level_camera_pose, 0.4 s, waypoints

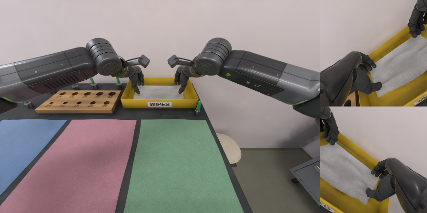R 87 257 435, -13 98 18, -14 -20 97, 43, tips 15 18 124, 21 76 125, 4 76 125, -13 76 122, -27 79 110. L -95 259 435, 13 98 17, -13 19 -97, 43, tips 15 -18 125, 21 -76 126, 4 -76 126, -13 -77 122, -28 -78 110. Base. Head 0 20. Camera 312, 0 66 75, 100 0 0
R522564359487598518486480597043t500500500i500500500m500500500r500500500l500500500 L476565359513598517487519403043t500500500i500500500m500500500r500500500l500500500 B500500500 E500500

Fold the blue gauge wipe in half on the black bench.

R522554357488598513486486598063t500489500i500509500m500509500r500510500l500510500 L476555357512598512487514402063t500510500i500490500m500490500r500491500l500491500
